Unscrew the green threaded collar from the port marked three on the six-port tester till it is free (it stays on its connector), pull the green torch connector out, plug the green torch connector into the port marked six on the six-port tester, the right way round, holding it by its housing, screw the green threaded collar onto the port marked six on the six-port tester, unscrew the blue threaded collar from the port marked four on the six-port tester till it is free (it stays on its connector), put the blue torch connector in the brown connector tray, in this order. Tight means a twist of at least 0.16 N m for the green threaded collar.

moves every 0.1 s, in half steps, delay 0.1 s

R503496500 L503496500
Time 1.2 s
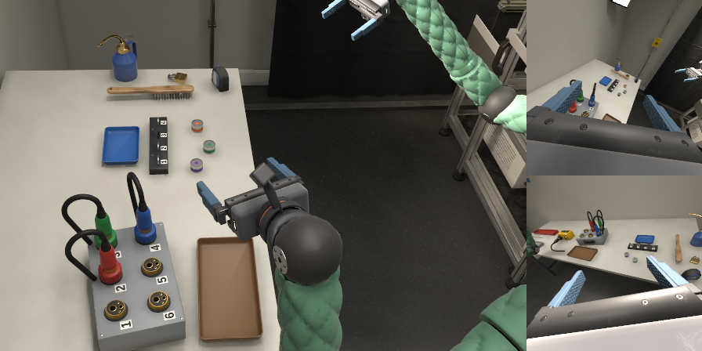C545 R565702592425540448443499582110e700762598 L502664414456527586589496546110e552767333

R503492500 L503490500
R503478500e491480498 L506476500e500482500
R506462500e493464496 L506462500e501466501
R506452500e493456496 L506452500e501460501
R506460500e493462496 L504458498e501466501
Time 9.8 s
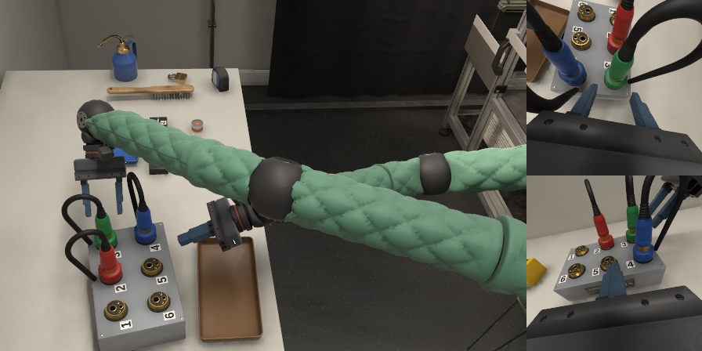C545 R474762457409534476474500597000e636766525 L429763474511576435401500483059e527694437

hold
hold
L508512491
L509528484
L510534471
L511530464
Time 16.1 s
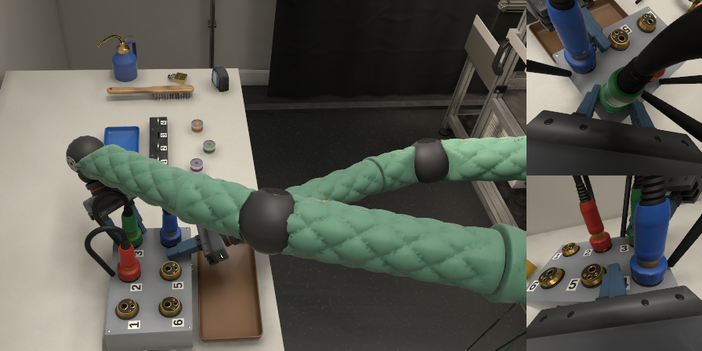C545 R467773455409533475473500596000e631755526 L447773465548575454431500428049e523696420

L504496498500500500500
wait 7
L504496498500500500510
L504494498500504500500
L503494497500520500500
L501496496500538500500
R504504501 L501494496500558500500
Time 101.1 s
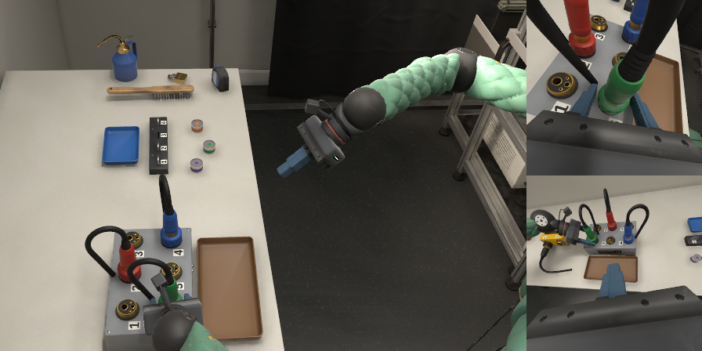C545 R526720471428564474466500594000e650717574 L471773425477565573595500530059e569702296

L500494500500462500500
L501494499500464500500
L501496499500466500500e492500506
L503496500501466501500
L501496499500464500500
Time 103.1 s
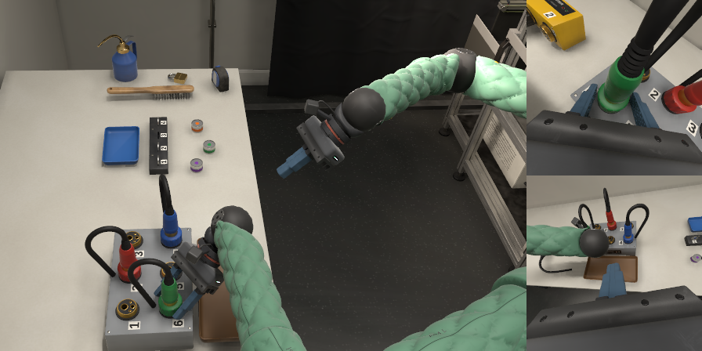C545 R526720471428564474466500594000e650717574 L470772421449564443425499566059e536702338

L508496497499444499500
L507496498500460497500
L507496498500478497500
L506496500500492500500
hold
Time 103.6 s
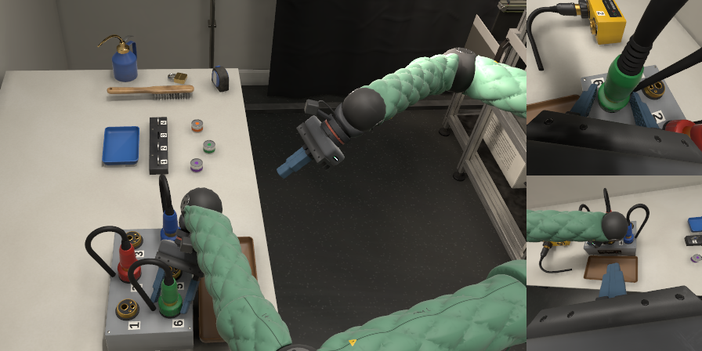C545 R526720471428564474466500594000e650717574 L472772420475564428406500533059e532702347

L503496500
hold
hold
L503496500500500500460
R503496500 L503496500500500500460
L501496501500500500460
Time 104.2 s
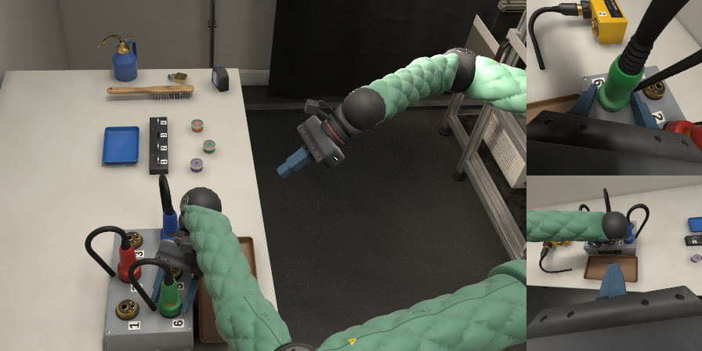C545 R526720471428564474466500594000e650717574 L472772420475564428406500533050e532703347

L500496500500500500460
L500496500500500500490
L500496500500500500490
L500496500500512500490
L499496501500530500500
L497496500500550500500
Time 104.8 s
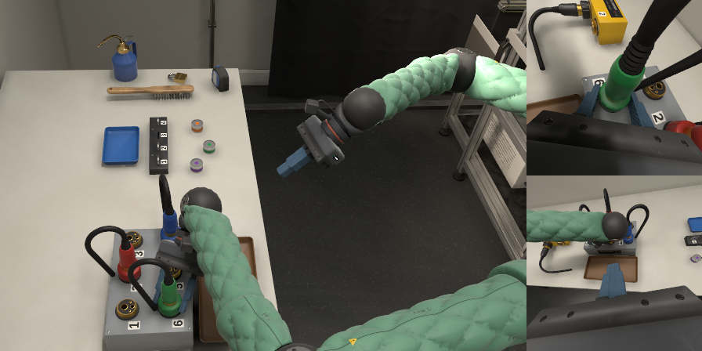C545 R526720471428564474466500594000e650717574 L471772421471564429408500539049e533702344

L496496502500568500500
R504496498 L496496502500576500500
L497496503500580500500
L499496504500578500500
L500496506500580500500
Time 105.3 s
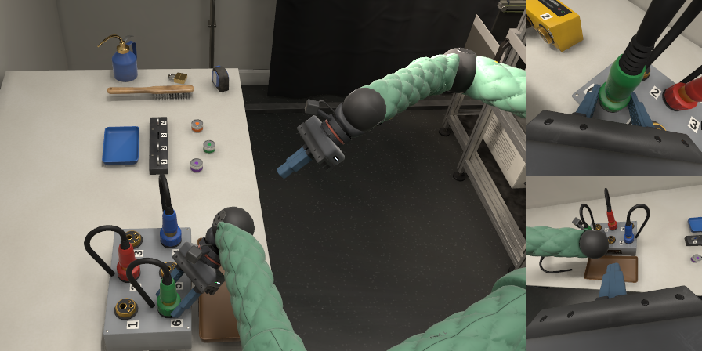C545 R526720471428564474466500594000e650717574 L470773421434564462450500587049e545703324

R501498501 L502496507500580500500
L503498506501580499500e571504422
L503498506501580499500
L506498505500578500500e565510440
L506498505500574500500
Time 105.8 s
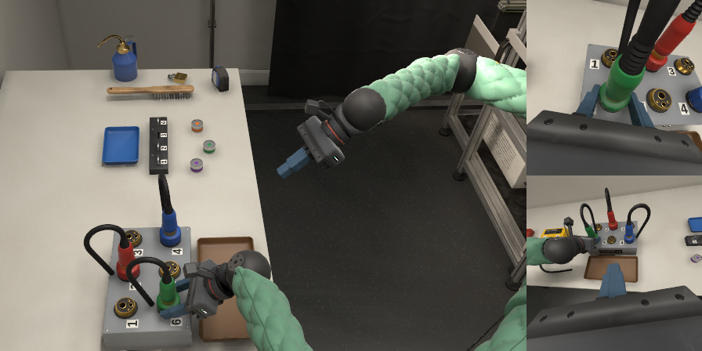C545 R526720471428564474466500594000e650717574 L470773423425564517522500598049e563704302

L507498504500566497500
L509498502500556497500
L509498502500548500500
R504496501 L507498501500538500500
L507498501500534500500
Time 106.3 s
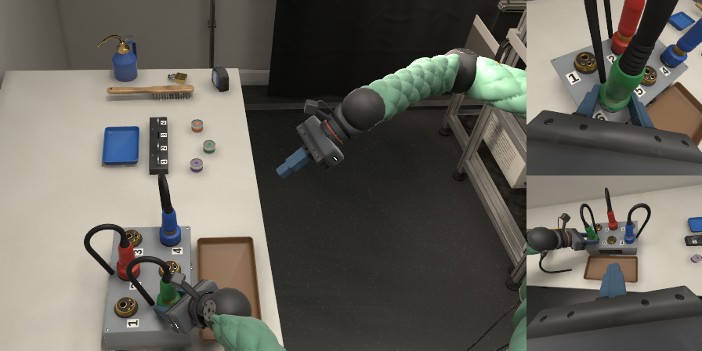C545 R526720471428564474466500594000e650717574 L470773425445564553570500572049e571701295

L507498501500534500500
L507498501499534499500
L506498500499532499500
L506498500500534500500
L506498500500534500500
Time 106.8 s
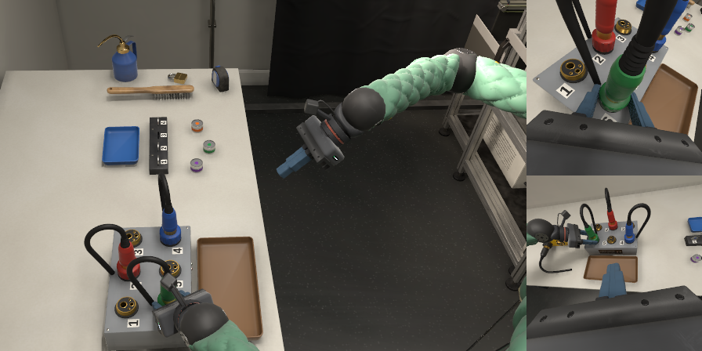C545 R526720471428564474466500594000e650717574 L471773425465564568589500546049e570700296

L507498498499536499500
L506498500500536500500
L506498500500536500500
L506498500500528500500
L506498500500518500500
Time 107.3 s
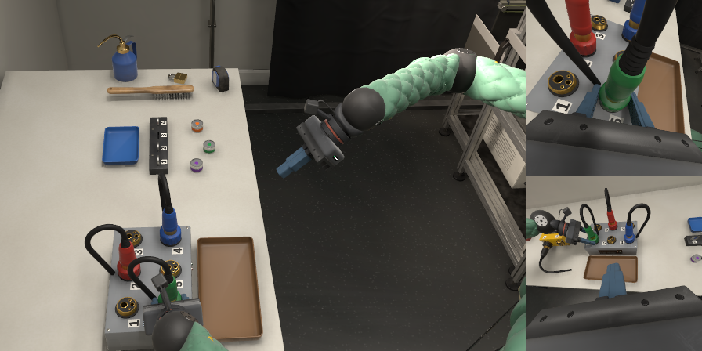C545 R526720471428564474466500594000e650717574 L472773425488564576599500515049e567703299

L506498500500512500500
L504498498500512500500
L504498498500512500500
L504498498500510500500
L504498498500508500500
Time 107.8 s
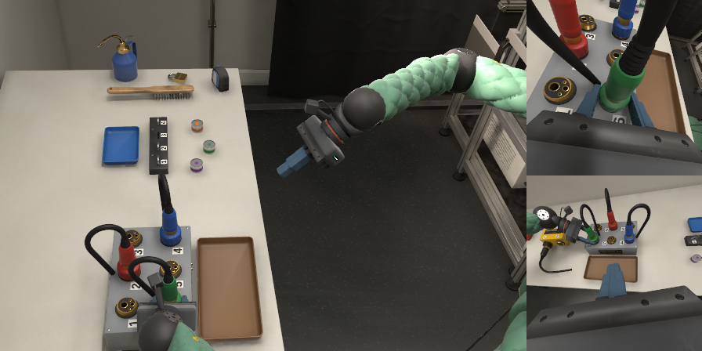C545 R526720471428564474466500594000e650717574 L472773425496564577600500505049e565703300

R504496498 L504498498500506500500
L504498498500506500500
hold
L504498498500504500500
L504498498500506500500
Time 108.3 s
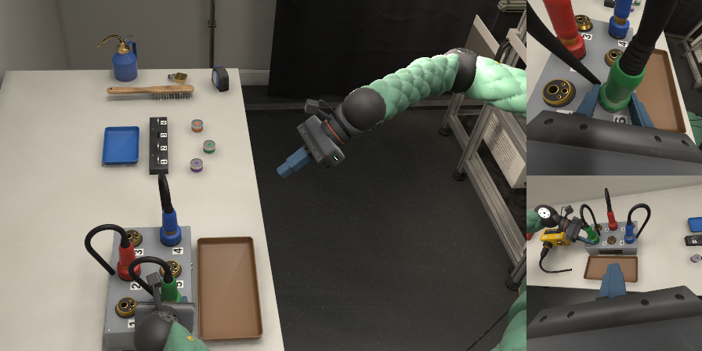C545 R526720471428564474466500594000e650717574 L472773425499564577600500501049e564703301

hold
L504498498500504500500
L504498498500504500500
L504498498500506500500
hold
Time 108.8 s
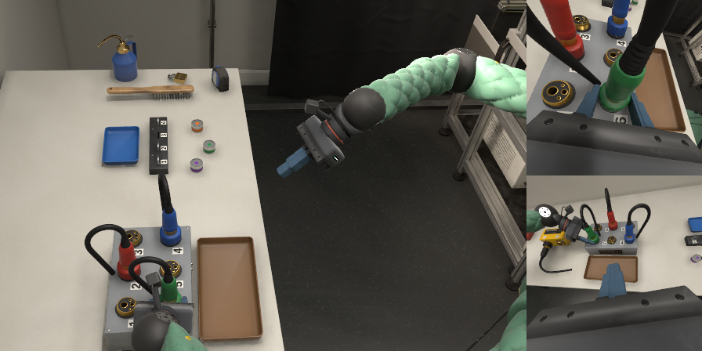C545 R526720471428564474466500594000e650717574 L472773425501564577600500499049e563703301

L504498498500506500500
L504498498500508500500
L506498500500510500500
L506498500500510500500
L506498500500510500500
